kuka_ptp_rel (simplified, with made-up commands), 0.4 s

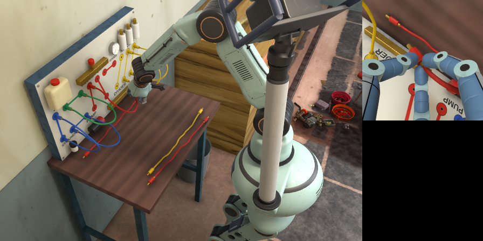R joints -6 24 109 -48 29 -41, 544 -26 979, 36 -31 -88, 9 95 -29, 6, tips 0 -15 147, 9 3 145, -9 3 145. Torso joints 289. Base. Camera -132 911 1948, 32 -64 -70, -89 -45 1

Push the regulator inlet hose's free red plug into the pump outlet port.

PTP_REL {A1 8.46, A2 0.28, A3 4.40, A4 5.10, A5 -30.44, A6 -24.26}
GRIP(0.0)
